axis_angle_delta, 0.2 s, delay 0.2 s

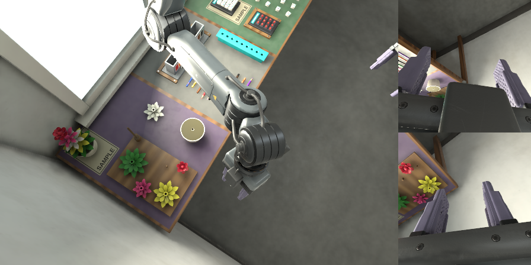R 487 -337 313, 23 -22 -95, 96 20 19, 50. L 414 219 287, 11 -32 -94, 97 -15 17, 94. Base. Camera 481 -441 957, -24 12 -96, 44 90 1

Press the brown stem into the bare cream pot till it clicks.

right position: -5.7 -4.1 -0.3; rotation: -0.48 0.18 0.86 50.4
left position: 0.0 0.0 0.0
base: 0.0 0.0 0.0
